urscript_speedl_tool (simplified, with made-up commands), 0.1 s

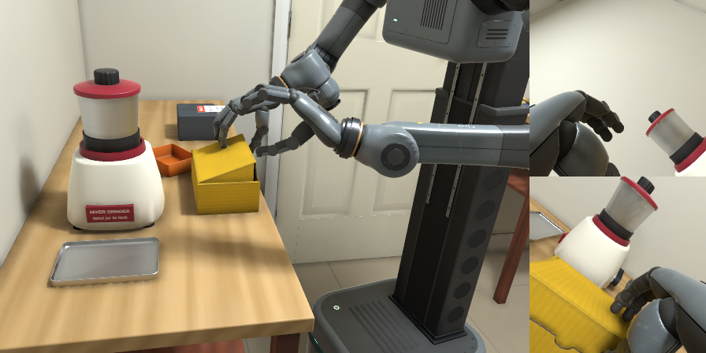R -40 363 956, -25 97 -5, -95 -26 -19, 47, tips 17 15 124, 26 78 125, 6 79 125, -15 78 121. L -2 246 721, -91 42 6, 41 90 -17, 60, tips 17 -9 124, 27 -85 125, 6 -85 125, -16 -85 121. Base. Camera 462, 2 42 91, 100 -5 0

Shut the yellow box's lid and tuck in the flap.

right: speedl(in_tool([-0.007, -0.026, 0.036, 0.61, -0.07, -0.01]), a=5)
right: rq_move(134)
right: set_thumb([0.000, 0.000, 0.000])
right: set_index([0.000, 0.000, 0.000])
right: set_middle([0.000, 0.000, 0.000])
right: set_ring([0.000, 0.000, 0.000])
left: speedl(in_tool([0.000, 0.000, 0.000, 0.00, 0.00, 0.00]), a=5)
left: rq_move(95)
left: set_thumb([0.000, 0.000, 0.000])
left: set_index([0.000, 0.000, 0.000])
left: set_middle([0.000, 0.000, 0.000])
left: set_ring([0.000, 0.000, 0.000])
set_base([0.000, 0.000, 0.00])
